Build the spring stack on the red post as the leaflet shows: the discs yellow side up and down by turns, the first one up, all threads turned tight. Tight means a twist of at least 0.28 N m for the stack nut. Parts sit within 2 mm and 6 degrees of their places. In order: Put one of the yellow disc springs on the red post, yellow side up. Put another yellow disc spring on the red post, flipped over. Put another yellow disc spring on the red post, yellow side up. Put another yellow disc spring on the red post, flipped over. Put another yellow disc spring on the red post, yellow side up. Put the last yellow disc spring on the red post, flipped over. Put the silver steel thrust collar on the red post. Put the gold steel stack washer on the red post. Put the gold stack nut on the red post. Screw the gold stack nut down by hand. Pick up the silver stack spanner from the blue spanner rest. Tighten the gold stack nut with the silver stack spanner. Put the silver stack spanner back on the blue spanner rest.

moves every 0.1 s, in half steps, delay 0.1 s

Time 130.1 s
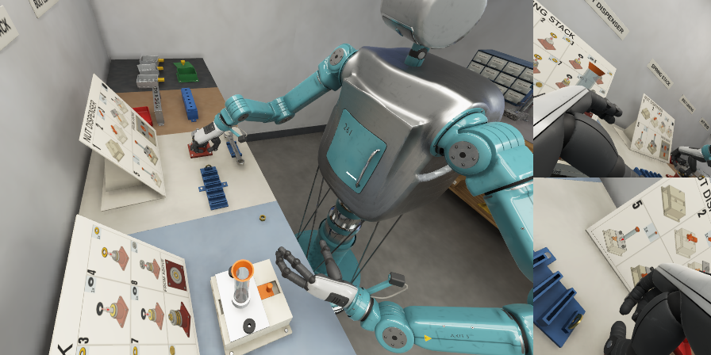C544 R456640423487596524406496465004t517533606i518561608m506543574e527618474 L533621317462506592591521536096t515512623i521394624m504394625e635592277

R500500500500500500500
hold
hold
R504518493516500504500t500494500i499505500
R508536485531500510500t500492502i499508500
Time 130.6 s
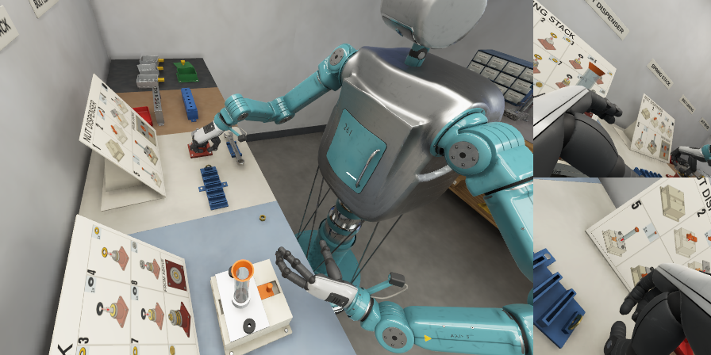C544 R456640423487596525406496465004t517533606i518561608m506543574e527618475 L533621317462506592591521536096t515512623i521394624m504394625e635592277

R511544482538500514500
R510544484536500513500t500497500
R507548487529500509500i500501500
R504546491519500505500
R503534497
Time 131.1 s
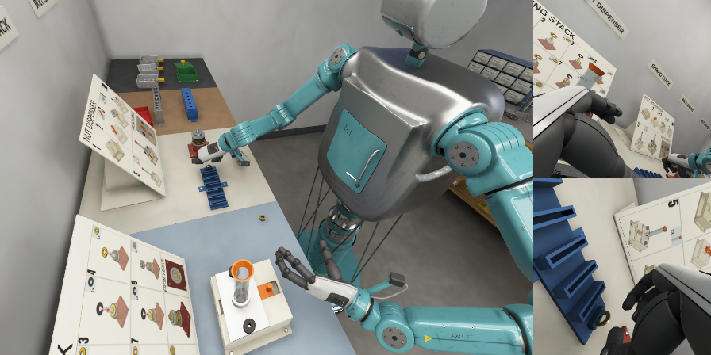C544 R458651421478583551407497464015t517526607i517569608m506543574e528621467 L533621317462506592591521536096t515512623i521394624m504394625e635592277

R502518499502500500500
R500508500
R500506500
hold
R500502500
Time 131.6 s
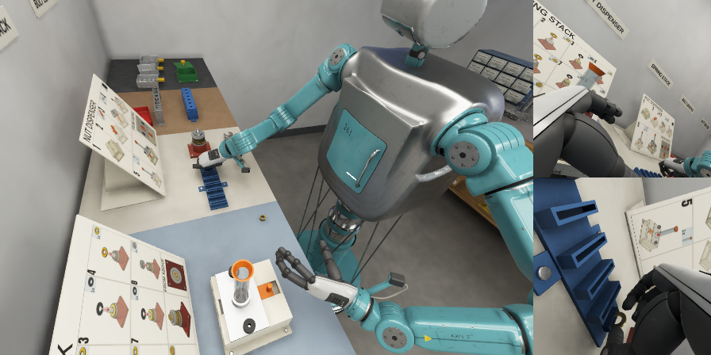C544 R458655420478582553407498464015t517526606i517569608m506543574e529622466 L533621317462506592591521536096t515512623i521394624m504394625e635592277

hold
hold
R500500500
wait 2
Rt500505500i500495500
hold
Ri500495500
Ri500495500
hold
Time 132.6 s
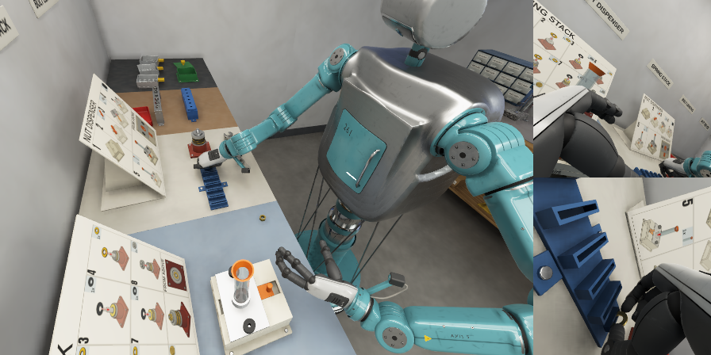C544 R458655420478582553407498464009t517530606i518564608m506543574e529622466 L533621317462506592591521536096t515512623i521394624m504394625e635592277

Rt500498499i500499499
Rt500501499i500497498m500500498
Rt500501499m500500497
Rt501503499i501496498m500500497
Rm500500497
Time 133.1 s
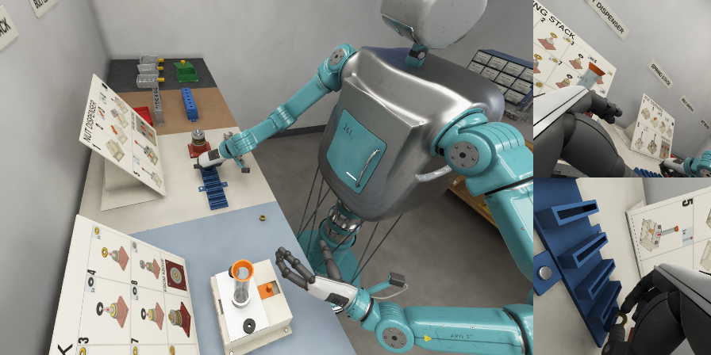C544 R458655420478582553407498464009t517529606i518563608m506543572e529622466 L533621317462506592591521536096t515512623i521394624m504394625e635592277

Rm500500497
Rm500500497
Rm500500497
hold
R500496500t500502499m500500497
R500488500
